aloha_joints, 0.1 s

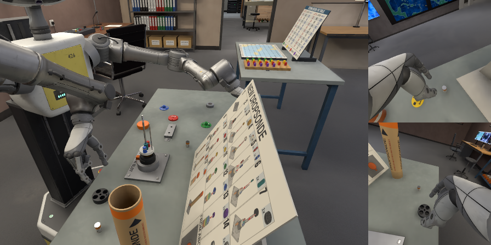R joints 109 53 -114 131 -107 91 10, 472 -240 98, 37 4 -93, 10 -100 0, 43, tips 12 10 134, 16 91 135, 7 47 80, -11 43 71. L joints 63 49 -57 86 47 -61 75, 825 226 97, 11 -29 -95, -96 -27 -2, 17, tips 15 -28 134, 17 -74 135, 7 -47 80, -11 -43 71. Torso joints 591. Base. Camera 933 -574 566, -37 77 -52, 90 43 -1
[1.093, 0.850, -0.997, 1.498, 0.827, -1.067, 1.311, 0.16, 0.015, -0.028, 0.134, 0.017, -0.074, 0.135, 0.007, -0.047, 0.080, -0.011, -0.043, 0.071, 1.899, 0.925, -1.986, 2.287, -1.862, 1.596, 0.170, 0.41, 0.012, 0.010, 0.134, 0.016, 0.091, 0.135, 0.007, 0.047, 0.080, -0.011, 0.043, 0.071, 0.591, 0.000, 0.000, 0.000]

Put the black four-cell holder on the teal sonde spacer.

[1.093, 0.850, -0.997, 1.498, 0.827, -1.067, 1.311, 0.16, 0.015, -0.027, 0.134, 0.016, -0.074, 0.135, 0.007, -0.047, 0.081, -0.011, -0.043, 0.071, 1.861, 0.907, -1.985, 2.294, -1.797, 1.647, 0.330, 0.41, 0.012, 0.010, 0.134, 0.016, 0.092, 0.135, 0.007, 0.047, 0.080, -0.011, 0.044, 0.071, 0.591, 0.000, 0.000, 0.000]
